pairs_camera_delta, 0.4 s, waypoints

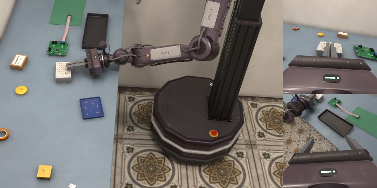R -58 -442 1872, -55 83 7, -72 -51 48, 110. L -286 -110 1656, -98 19 -11, -22 -71 66, 3. Camera 1187, 7 -69 -72

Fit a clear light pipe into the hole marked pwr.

R: position x=+0 y=+0 z=+0 rotation rx=+0.0 ry=+0.0 rz=+0.0 | L: position x=+0 y=+3 z=+3 rotation rx=+0.0 ry=+0.1 rz=+0.0 grip=-2
